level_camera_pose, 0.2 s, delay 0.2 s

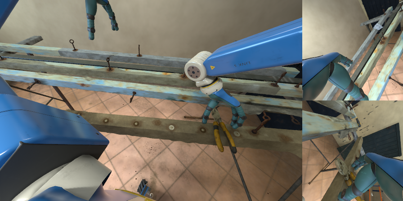R 252 363 237, -1 91 -41, 98 -6 -17, 83, tips 16 -5 124, 21 93 126, 4 92 125. L -167 130 467, 0 100 0, -48 0 -88, 96, tips 15 12 123, 21 -106 124, 4 -106 125. Camera 1509, 0 72 69, 100 0 0
R563591309499591459598494483083t500500500i500500500m500500500 L458533367500600500452500412096t500500500i500500500m500500500

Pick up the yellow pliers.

R563586309500591458598493484075t501508501 L459532367500600500452500412096
